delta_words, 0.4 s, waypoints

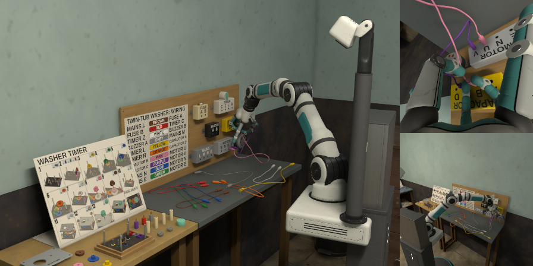R 205 562 2508, -25 86 44, -76 -46 45, 18, tips 0 -17 132, 113 -37 129, 11 13 132, -11 14 132, -111 -36 131. Base. Camera 721, 0 22 97, 100 0 0

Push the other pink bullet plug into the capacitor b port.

R left 9 up 3 away 2 tipaway 3 ccw 3 tipleft 7 close 5t500500500i500500500m483501492r517497490l497499497 B500500500
